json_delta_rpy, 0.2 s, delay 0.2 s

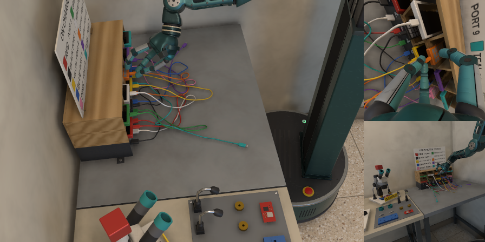R 566 192 161, 69 39 -62, 69 -61 39, 26, tips 0 -6 158, 38 22 152, -12 7 155. Base. Camera 245 1081 1058, 13 -61 -78, -99 -14 -6

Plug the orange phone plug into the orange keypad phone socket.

{"arm": {"position": {"x": -2.0, "y": 0.0, "z": -0.6}, "grip": 0.12, "thumb": {"thumb_x": 0.0, "thumb_y": -12.9, "thumb_z": -3.7}, "index": {"index_x": -16.8, "index_y": -9.2, "index_z": -0.2}, "middle": {"middle_x": -9.0, "middle_y": 5.2, "middle_z": -1.4}}}
